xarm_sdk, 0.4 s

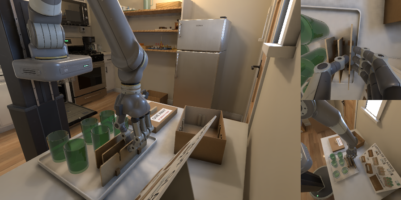R 519 -138 88, 0 0 -100, 98 -21 0, 8, tips 0 -17 176, 30 14 178, 0 14 178, -30 14 178. Base. Camera 729 -565 421, -30 88 -36, 94 33 1
arm.set_servo_cartesian([519.1, -138.2, 87.7, -179.8, 0.1, 78.1])
arm.set_gripper_position(46)
arm.move_thumb(0.0, -17.1, 175.7)
arm.move_index(30.3, 14.5, 178.2)
arm.move_middle(0.0, 14.5, 178.2)
arm.move_ring(-30.3, 14.4, 178.2)
base.move(0.0, 0.0, 0.0)

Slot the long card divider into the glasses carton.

arm.set_servo_cartesian([518.9, -138.0, 84.1, -179.9, 0.1, 78.1])
arm.set_gripper_position(37)
arm.move_thumb(0.0, -15.2, 175.6)
arm.move_index(30.3, 12.2, 178.3)
arm.move_middle(0.0, 12.1, 178.3)
arm.move_ring(-30.3, 12.1, 178.3)
base.move(0.1, 0.0, 0.0)
